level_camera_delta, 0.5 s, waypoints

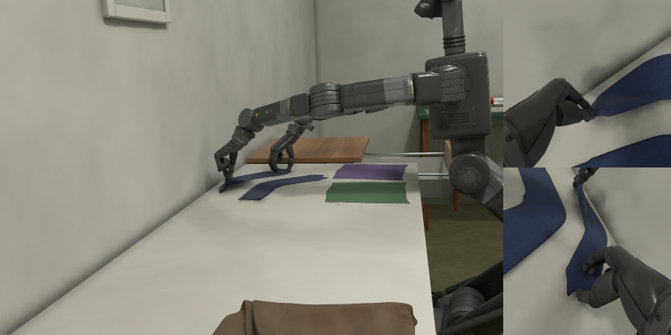R 95 431 1925, -1 100 0, -94 -1 -34, 35, tips 15 21 124, 24 71 125, 6 72 125, -10 40 66, -21 39 59. L -107 393 1693, 1 100 0, 96 -1 -28, 0, tips 15 -42 126, 17 -54 126, 6 -45 63, -10 -43 56, -22 -42 51. Base. Camera 1227, -1 21 98, 100 7 0

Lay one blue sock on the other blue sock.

R496503498501500499486t500508500i500493500m500493500r500501500l500500500 L500500500501501501500t505458479i507538479m500500500r499501500l500500500 B500500500
